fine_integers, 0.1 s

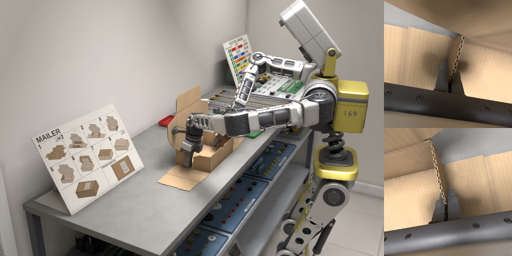R 491 -68 875, 49 -10 -87, -20 -98 0, 3. L 552 164 874, 21 -4 -98, -19 -98 0, 2. Base. Camera 69 1688 1699, 27 -88 -38, -96 -29 0
49067,-6769,87456,29712,-3035,7907,284,55160,16420,87356,30899,-2965,3275,243,0,0,0

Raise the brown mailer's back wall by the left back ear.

49019,-6761,87130,29700,-3036,7897,484,55248,16449,87164,30892,-2938,3272,2642,15,-2,-3
